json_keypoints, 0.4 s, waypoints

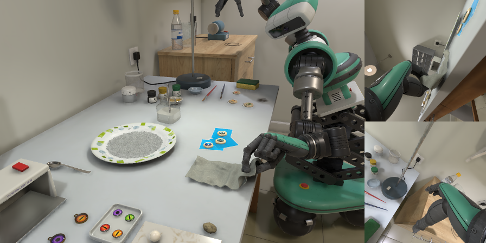R 521 28 323, 0 0 -100, 100 0 0, 96, tips 15 -12 123, 21 106 124, 4 106 125, -13 107 122, -28 104 102. L 273 863 37, 50 69 -53, -76 4 -65, 0, tips 16 -43 123, 23 -55 125, 6 -54 124, -10 -43 56, -22 -41 51. Camera 210 1420 414, 35 -84 -42, -93 -37 -3
{"right": {"points": [521.5, 27.9, 442.8, 463.4, 27.9, 322.9, 579.4, 27.8, 322.8], "thumb": [14.9, -12.0, 123.1], "index": [21.1, 105.7, 124.2], "middle": [3.9, 106.3, 125.3], "ring": [-12.6, 106.7, 121.6], "little": [-28.1, 104.4, 102.2]}, "left": {"points": [213.6, 780.6, 100.8, 265.5, 863.4, 30.4, 280.7, 862.5, 43.5], "thumb": [15.7, -42.9, 122.6], "index": [23.3, -55.0, 124.6], "middle": [5.9, -53.7, 124.1], "ring": [-10.1, -43.2, 56.3], "little": [-21.8, -41.4, 51.1]}}

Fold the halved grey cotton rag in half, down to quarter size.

{"right": {"points": [521.2, 27.9, 442.8, 463.3, 28.0, 322.8, 579.3, 27.9, 322.9]}, "left": {"points": [261.3, 759.7, 115.7, 295.0, 842.2, 34.7, 313.3, 840.0, 42.5], "thumb": [16.7, -55.1, 117.8], "index": [22.4, -48.1, 121.8], "middle": [5.9, -48.3, 121.7], "ring": [-10.0, -42.7, 56.3], "little": [-21.4, -41.0, 51.7]}}
